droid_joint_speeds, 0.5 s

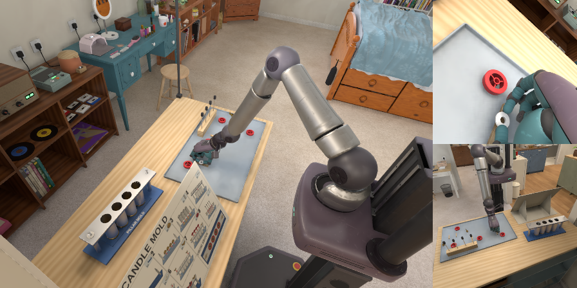R joints 38 66 12 97 -39 -17 3, 549 -183 19, 0 0 -100, 100 2 0, 9, tips 17 28 107, 19 60 109, 7 44 67, -10 41 59, -21 41 53. Torso joints 859. Base. Camera 279 539 891, 20 -69 -70, -93 -35 8

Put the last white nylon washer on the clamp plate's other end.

[-0.10, -0.37, 0.23, 0.09, 0.02, 0.34, 0.09, 0.94, 0.000, -0.002, 0.001, 0.000, 0.000, 0.000, 0.000, 0.000, 0.002, -0.001, 0.001, 0.002, -0.001, 0.000, 0.002, 0.000, 0.000, 0.000, 0.000]
